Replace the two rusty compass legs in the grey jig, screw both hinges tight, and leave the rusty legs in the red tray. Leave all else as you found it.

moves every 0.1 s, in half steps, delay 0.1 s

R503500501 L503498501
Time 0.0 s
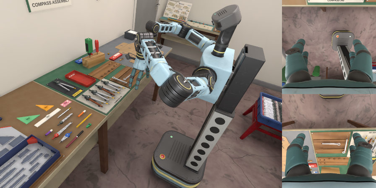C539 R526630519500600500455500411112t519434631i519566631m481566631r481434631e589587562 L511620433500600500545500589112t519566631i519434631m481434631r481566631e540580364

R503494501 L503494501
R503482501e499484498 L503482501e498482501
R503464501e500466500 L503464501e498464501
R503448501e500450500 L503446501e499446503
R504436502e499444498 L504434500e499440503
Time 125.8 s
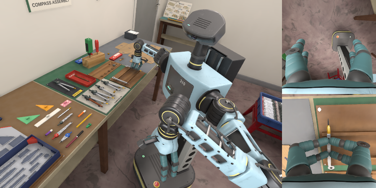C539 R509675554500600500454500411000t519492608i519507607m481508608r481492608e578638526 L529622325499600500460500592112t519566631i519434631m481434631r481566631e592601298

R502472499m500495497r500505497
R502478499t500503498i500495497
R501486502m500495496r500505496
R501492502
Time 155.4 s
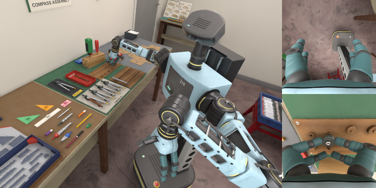C539 R457677567481598509456500410020t519481609i519518608m481512606r481488606e538634537 L529622325499600500460500592112t519566631i519434631m481434631r481566631e592601298

R502512499
R502510499
R503508501
R503508501
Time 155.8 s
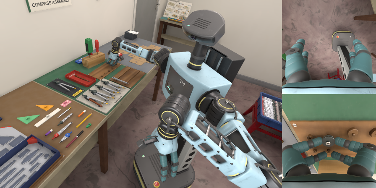C539 R457679567482598509456500410020t519481609i519517608m481512606r481488606e538635537 L529622325499600500460500592112t519566631i519434631m481434631r481566631e592601298

hold
hold
hold
R502500499
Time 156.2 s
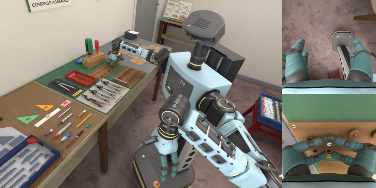C539 R457679567482598509456500410020t519481609i519517608m481512606r481488606e538635537 L529622325499600500460500592112t519566631i519434631m481434631r481566631e592601298

hold
hold
Rt500505498i500494497
hold
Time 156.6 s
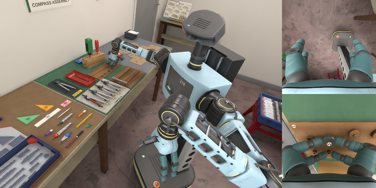C539 R457679567482598509456500410020t519481609i519517608m481512606r481488606e538635537 L529622325499600500460500592112t519566631i519434631m481434631r481566631e592601298

hold
R502496499
R502492499
R502490499
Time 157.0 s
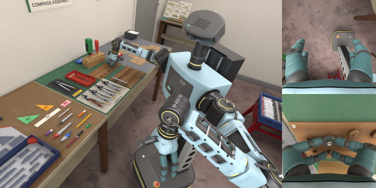C539 R457679567482598509456500410020t519482609i519518609m481512606r481488606e538635537 L529622325499600500460500592112t519566631i519434631m481434631r481566631e592601298

R504490500
R504492500
hold
hold
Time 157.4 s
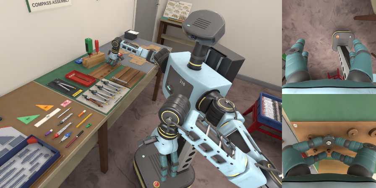C539 R457678567482598509456500410020t519482609i519518609m481512606r481488606e539635537 L529622325499600500460500592112t519566631i519434631m481434631r481566631e592601298

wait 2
R500498500
hold
R500500500
R502502499
hold
R503504501
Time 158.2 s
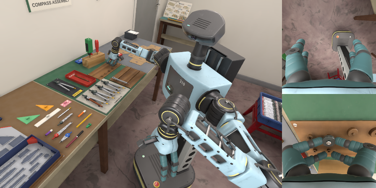C539 R457678567482598509456500410020t519482609i519518609m481512606r481488606e538635537 L529622325499600500460500592112t519566631i519434631m481434631r481566631e592601298

R503504501
hold
hold
R502500499
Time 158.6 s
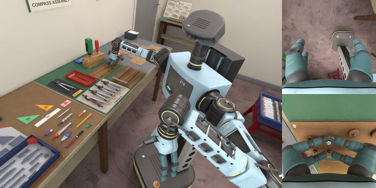C539 R457679567482598509456500410020t519482609i519518609m481512606r481488606e538635537 L529622325499600500460500592112t519566631i519434631m481434631r481566631e592601298

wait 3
Rt500503498i500495497
Rt500501499i500498499
Rt500499500i500501500m500501500r500499500
Rt500497500i500503500m500503500r500497500
Rt500495500i500505500m500506500r500494500
hold
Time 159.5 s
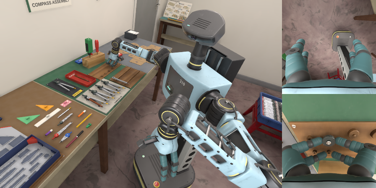C539 R457679567482598509456500410026t519479609i519521609m481515606r481486606e538635537 L529622325499600500460500592112t519566631i519434631m481434631r481566631e592601298

Rt500498500i500502500m500506501r500494501
Rm500505502r500495502
Rm500504503r500495503
R502494499497500495500m500503502
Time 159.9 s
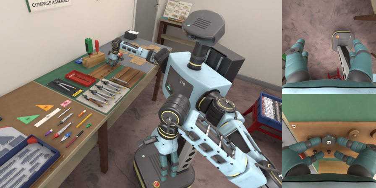C539 R457679567482598509456500410030t519476609i519523609m481521607r481479607e538635537 L529622325499600500460500592112t519566631i519434631m481434631r481566631e592601298

R500486500494500490500
R500474500493500485500m500502501
R501462497493500485500
R502456484492500484500
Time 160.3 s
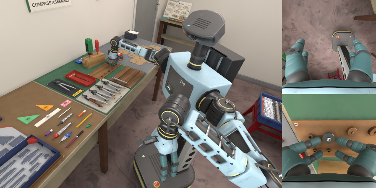C539 R456676567488599506456500410030t519476609i519523609m481523609r481478609e534632538 L529622325499600500460500592112t519566631i519434631m481434631r481566631e592601298

R501454464492500484500e477468508
R502464432492498484500
R500474400493496485500
R500486367495496489500
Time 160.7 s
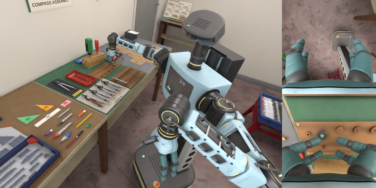C539 R457670558497600502457500410030t519476609i519523609m481523609r481478609e531628538 L529622325499600500460500592112t519566631i519434631m481434631r481566631e592601298

R500494345
R503498331498496497500
R503498327
R503498324496496500500e478496495
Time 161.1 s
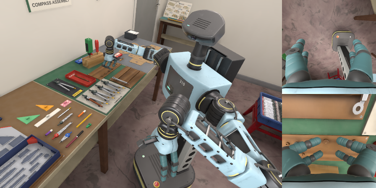C539 R456669531500600502458502409030t519477609i519523609m481523609r481478609e531631537 L529622325499600500460500592112t519566631i519434631m481434631r481566631e592601298

R503500324496496500500e466480498
R502498323496496500500
R502500325496496500500
R502498340496496500500
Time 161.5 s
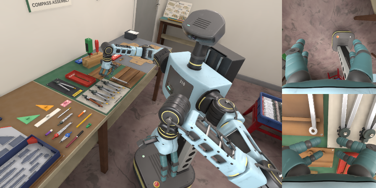C539 R456669502500600502460502408030t519477609i519523609m481523609r481478609e523625537 L529622325499600500460500592112t519566631i519434631m481434631r481566631e592601298

R502498356496496500500
R504496369e407302467
R502496363e395276425
R503500346497498499500e389314386
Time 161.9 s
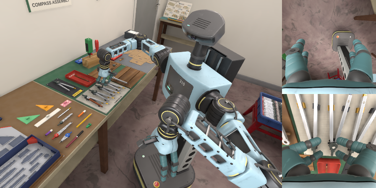C539 R456669479500600502462502408030t519477609i519523609m481523609r481478609e508596532 L529622325499600500460500592112t519566631i519434631m481434631r481566631e592601298

R503502334496496500500e397380369
R504506343494494499500
R504508374
R506512410
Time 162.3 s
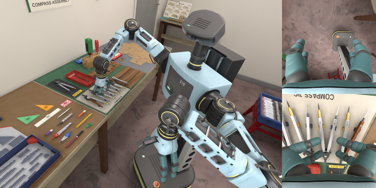C539 R456670454500600502464502407030t519477609i519523609m481523609r481477609e492579511 L529622325499600500460500592112t519566631i519434631m481434631r481566631e592601298

R504512447
R503508475
R501504490
hold
